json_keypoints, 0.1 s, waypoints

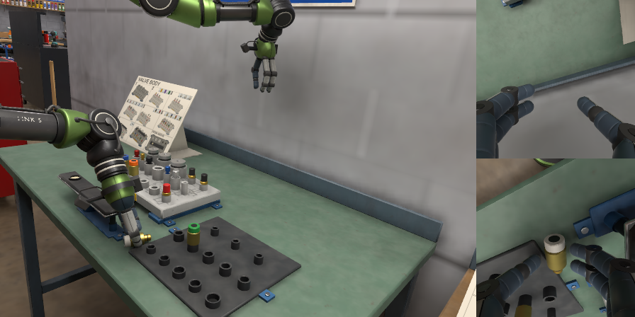R 364 -105 23, 25 13 -96, -23 97 7, 35, tips 0 -27 145, 12 25 147, -12 25 147. L 744 301 312, 0 0 -100, -17 99 0, 53, tips 0 36 146, 12 -34 147, -12 -34 147. Base. Camera 400 -798 440, 24 92 -32, 97 -23 9
{"right": {"points": [333.3, -120.6, 138.0, 370.0, -131.2, 21.0, 357.2, -77.9, 25.1], "thumb": [0.0, -26.7, 145.5], "index": [11.5, 25.3, 146.7], "middle": [-11.5, 25.5, 146.9]}, "left": {"points": [743.6, 301.7, 432.2, 737.5, 337.1, 312.0, 749.9, 265.3, 312.3], "thumb": [0.0, 35.7, 145.5], "index": [11.5, -34.0, 146.6], "middle": [-11.5, -34.5, 146.6]}, "base": [0.0, 0.0, 0.000]}

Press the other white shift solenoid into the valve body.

{"right": {"points": [333.3, -120.6, 136.1, 369.2, -127.5, 19.4, 358.2, -81.5, 22.9], "thumb": [0.0, -21.7, 145.5], "index": [11.5, 20.3, 146.7], "middle": [-11.5, 19.5, 146.9]}, "left": {"points": [743.9, 301.7, 432.1, 737.7, 337.9, 312.0, 750.2, 264.5, 312.3], "thumb": [0.0, 36.6, 145.5], "middle": [-11.5, -35.4, 146.7]}, "base": [0.2, 0.7, -0.001]}
